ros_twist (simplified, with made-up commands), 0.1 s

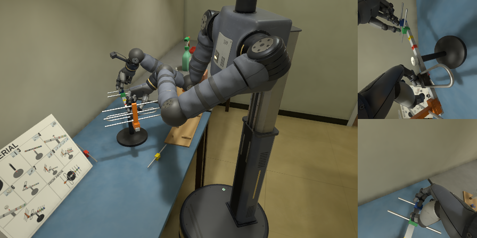R 506 -372 197, 35 21 -91, 14 -98 -17, 24, tips 15 25 124, 24 68 125, 7 60 120, -10 40 66, -21 39 60. L 458 -115 203, 50 56 -66, -61 77 19, 25, tips 15 -25 124, 21 -63 123, 6 -68 125, -10 -40 66, -22 -39 60. Camera 492 864 792, -20 -81 -55, -97 24 0

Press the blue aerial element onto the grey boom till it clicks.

right_twist: {linear: {x: 0.000, y: 0.004, z: 0.066}, angular: {x: -0.07, y: -0.11, z: 0.00}}
right_gripper: {position: 0.030}
right_thumb: {thumb_x: 0.000, thumb_y: 0.000, thumb_z: 0.000}
right_index: {index_x: 0.000, index_y: 0.000, index_z: 0.000}
right_middle: {middle_x: 0.000, middle_y: 0.016, middle_z: -0.001}
right_ring: {ring_x: 0.000, ring_y: 0.000, ring_z: 0.000}
right_little: {little_x: 0.000, little_y: 0.000, little_z: 0.000}
left_twist: {linear: {x: -0.011, y: 0.001, z: 0.043}, angular: {x: 0.00, y: 0.00, z: 0.00}}
left_gripper: {position: 0.030}
left_thumb: {thumb_x: 0.000, thumb_y: 0.000, thumb_z: 0.000}
left_index: {index_x: 0.000, index_y: 0.000, index_z: 0.000}
left_middle: {middle_x: 0.000, middle_y: 0.000, middle_z: 0.000}
left_ring: {ring_x: 0.000, ring_y: 0.000, ring_z: 0.000}
left_little: {little_x: 0.000, little_y: 0.000, little_z: 0.000}
